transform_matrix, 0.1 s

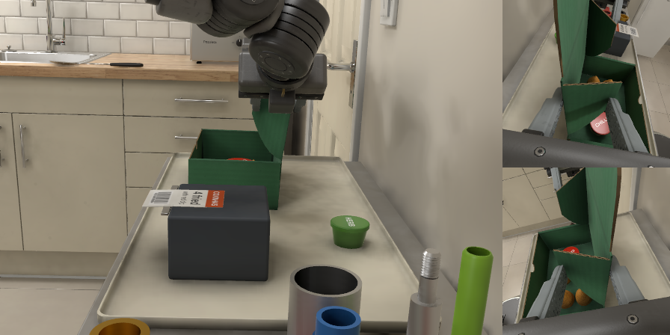R 698 -9 1012, -11 86 -50, 99 13 0, 49. L 678 160 1010, 10 -86 -50, -99 -12 1, 50. Base. Camera 754 -841 1147, -10 96 -27, 99 12 3
right matrix: -0.063 0.992 -0.109 0.698 0.499 0.126 0.858 -0.009 0.865 -0.001 -0.502 1.012; gripper: 0.049
left matrix: 0.066 -0.992 0.103 0.678 -0.495 -0.123 -0.860 0.160 0.866 0.006 -0.499 1.010; gripper: 0.050
base: 0.000 0.000 0.000

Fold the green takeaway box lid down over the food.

right matrix: -0.062 0.992 -0.110 0.695 0.498 0.126 0.858 0.001 0.865 -0.002 -0.502 1.012; gripper: 0.044
left matrix: 0.067 -0.992 0.105 0.677 -0.495 -0.124 -0.860 0.149 0.866 0.005 -0.499 1.011; gripper: 0.045
